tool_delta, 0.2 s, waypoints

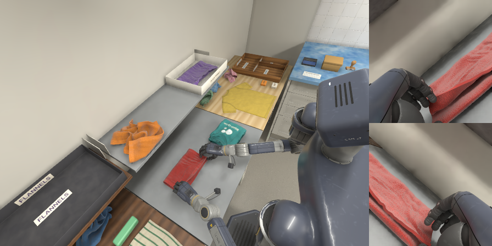R 47 940 629, -47 87 15, -83 -49 26, 29, tips 15 25 124, 21 69 125, 4 69 125, -13 69 122, -28 72 110. L -84 940 428, -34 87 37, 58 50 -64, 29, tips 15 -25 124, 21 -69 125, 4 -69 125, -12 -70 121, -28 -72 109. Base. Camera 978, -6 71 70, 100 8 0

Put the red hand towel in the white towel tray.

R503481489511500500512t500493500i500506500m500507500r500507500l500506500 L508518490489500500512t500507500i500493500m500494500r500493500l500493500 B499500500
